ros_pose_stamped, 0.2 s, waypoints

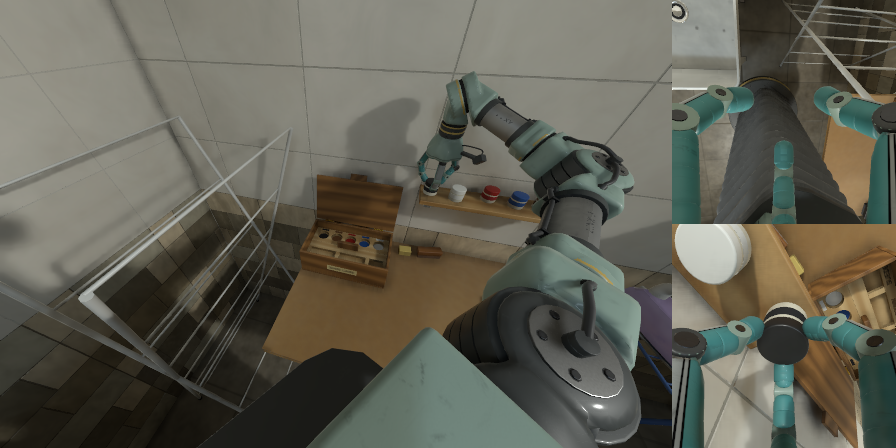R 373 -648 358, 6 -9 -99, 43 90 -6, 36, tips 0 -26 146, 22 13 146, -23 13 146. L 331 298 516, 26 0 -97, 91 -34 24, 55, tips 0 35 147, 30 -18 147, -31 -18 147. Base. Head -38 42. Camera 90 -53 718, 58 -46 -67, -61 -79 0
right_pose: {position: {x: 0.3729, y: -0.6477, z: 0.3576}, orientation: {x: 0.219, y: 0.974, z: -0.038, w: 0.040}}
right_gripper: {position: 0.0357}
right_thumb: {thumb_x: 0.0000, thumb_y: -0.0261, thumb_z: 0.1459}
right_index: {index_x: 0.0219, index_y: 0.0126, index_z: 0.1461}
right_middle: {middle_x: -0.0229, middle_y: 0.0129, middle_z: 0.1459}
left_pose: {position: {x: 0.3312, y: 0.2978, z: 0.5157}, orientation: {x: 0.812, y: 0.568, z: 0.107, w: 0.074}}
left_gripper: {position: 0.0546}
left_thumb: {thumb_x: 0.0000, thumb_y: 0.0352, thumb_z: 0.1467}
left_index: {index_x: 0.0302, index_y: -0.0181, index_z: 0.1465}
left_middle: {middle_x: -0.0307, middle_y: -0.0179, middle_z: 0.1467}
base: {forward: 0.0000, left: 0.0000, turn_left: 0.000}
head: {pan: -0.662, tilt: 0.735}

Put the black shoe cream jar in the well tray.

right_pose: {position: {x: 0.4169, y: -0.5763, z: 0.3380}, orientation: {x: 0.256, y: 0.965, z: -0.040, w: 0.036}}
right_gripper: {position: 0.0209}
right_thumb: {thumb_x: 0.0000, thumb_y: -0.0171, thumb_z: 0.1424}
right_index: {index_x: 0.0088, index_y: 0.0049, index_z: 0.1402}
right_middle: {middle_x: -0.0104, middle_y: 0.0053, middle_z: 0.1407}
left_pose: {position: {x: 0.3316, y: 0.2977, z: 0.5156}, orientation: {x: 0.812, y: 0.568, z: 0.110, w: 0.075}}
left_gripper: {position: 0.0550}
left_thumb: {thumb_x: 0.0000, thumb_y: 0.0353, thumb_z: 0.1467}
left_index: {index_x: 0.0300, index_y: -0.0181, index_z: 0.1465}
left_middle: {middle_x: -0.0310, middle_y: -0.0181, middle_z: 0.1466}
head: {pan: -0.651, tilt: 0.732}
